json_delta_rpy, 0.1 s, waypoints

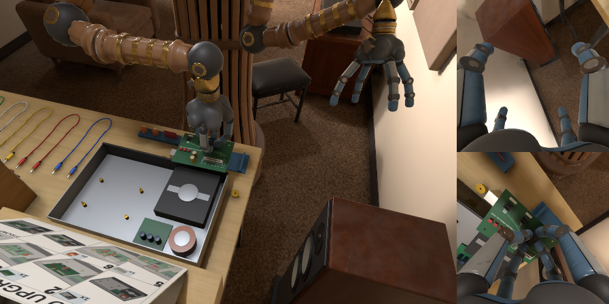R 573 18 117, 0 0 -100, 24 97 1, 8, tips 0 -14 178, 21 0 178, 0 14 178, -22 0 178. L 503 489 228, 58 -1 -82, -1 -100 0, 195, tips 0 110 179, 110 0 179, 0 -110 179, -110 0 179. Base. Camera 1125 76 753, -63 -1 -78, -2 100 0

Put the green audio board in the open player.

{"right": {"position": {"x": 22.5, "y": -46.3, "z": 0.2}, "rotation": {"roll": 0.0, "pitch": -0.1, "yaw": 0.5}, "grip": 0.00, "thumb": {"thumb_x": 0.0, "thumb_y": 18.9, "thumb_z": -12.1}, "index": {"index_x": -28.5, "index_y": 0.1, "index_z": -17.9}, "middle": {"middle_x": 0.1, "middle_y": -28.0, "middle_z": -19.6}, "ring": {"ring_x": 28.6, "ring_y": 0.2, "ring_z": -17.9}}, "left": {"position": {"x": 0.2, "y": -0.5, "z": 0.3}, "rotation": {"roll": -0.2, "pitch": 0.4, "yaw": 0.1}}, "base": {"forward": 0.1, "left": 0.4, "turn_left": 0.0}}
